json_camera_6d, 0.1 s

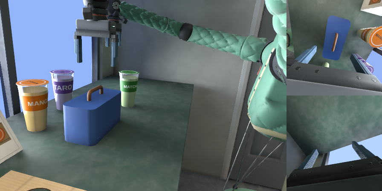R -177 -302 1212, -6 95 29, -40 24 -89, 110. L -149 -110 650, -6 96 29, -96 -14 24, 110. Camera 327, 6 -96 -29
{"right": {"position": [-0.177, -0.302, 1.212], "rotation": [0.916, 0.170, -0.364, -0.396, 0.243, -0.885], "gripper": 0.110}, "left": {"position": [-0.149, -0.110, 0.650], "rotation": [-0.271, 0.260, -0.927, -0.960, -0.137, 0.242], "gripper": 0.110}}

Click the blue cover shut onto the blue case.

{"done": true}
